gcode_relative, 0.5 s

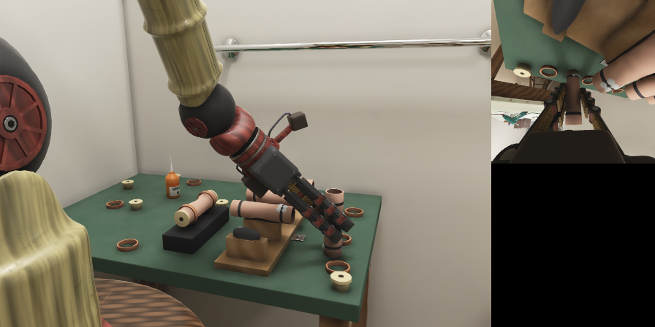R 411 -341 60, 12 -70 -70, 99 17 0, 29. Camera -233 -183 336, 97 -3 -26, -4 -100 -2

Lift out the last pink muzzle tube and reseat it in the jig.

G91 G1 X0.0 Y0.8 Z30.5 A5.3 B0.7 C-1.9 S18.9
